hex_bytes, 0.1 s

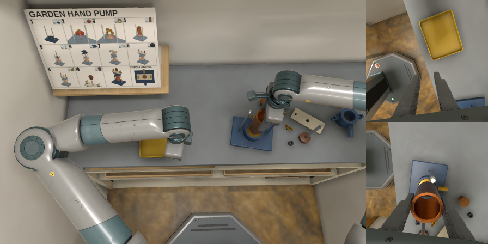R 287 943 362, 0 100 0, 17 0 99, 59. L -20 906 243, 0 100 0, 16 0 99, 31. Base. Camera 1916, 0 94 35, 100 0 0

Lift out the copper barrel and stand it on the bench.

7DF8957F180080088FA27800800800800800800C18800800800
